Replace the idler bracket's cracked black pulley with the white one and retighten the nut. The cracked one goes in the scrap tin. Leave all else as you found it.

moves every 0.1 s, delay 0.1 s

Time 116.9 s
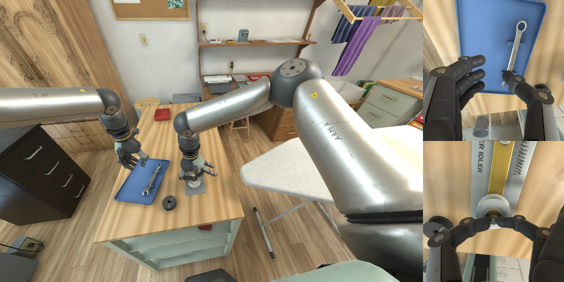C541 R486637342500600499596500529008t500486628i523600632m500512630r477595636e549529325 L422626351501600499599499490025t500523645i523479646m500479647r477479647e398524285 E489542

R500500499500550500500t500503499i500499501m500494497
R501500499500551500500i500499501m500493497r500503497
R501500499500551499500t500504498i500498501m500492496r500503498e501512503
R500500499500550499500m500491495
R500500499500550500500t500505498i500498501m500490495r500503498
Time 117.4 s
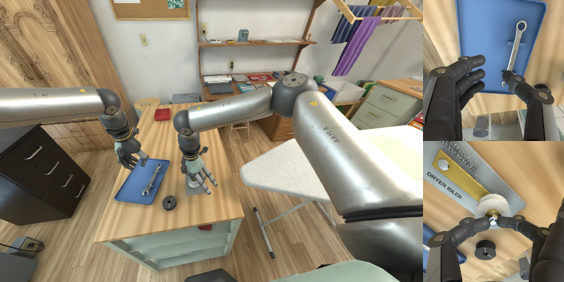C541 R486637342500600499578499438008t500486628i523597634m500512630r477594636e552536328 L422626351501600499599499490025t500523645i523479646m500479647r477479647e398524285 E489542

R500500499500551500500i500495504r500501499e500505501
R501500499500551500500t500506497i500494504m500489494e498501500
R501500499500550500500e499500500
R501500500500550500500t500507497i500496502m500487493r500497502e499501500
R501500500500551500500t500508496i500497502m500486492r500496503e497498499
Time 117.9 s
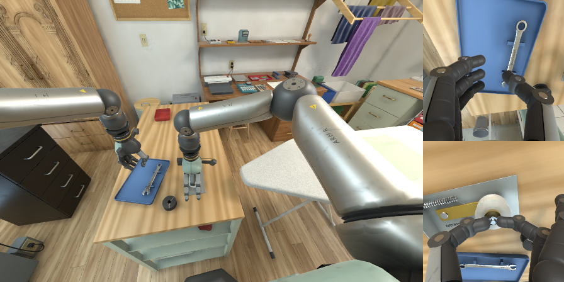C541 R486637342500600500494500400007t500487628i523590638m500512630r477595635e553539329 L422626351501600499599499490025t500523645i523479646m500479647r477479647e398524285 E489542

R501500500500551500500i500497502r500495503
R501500500500551500500i500497502m500485491r500496503e497502500
R501500500500550500500t500509495i500497502m500484490r500496502e498500500
R501500500500551500500i500497502m500483489r500496502e497501500
R501500500500551500500e498501500
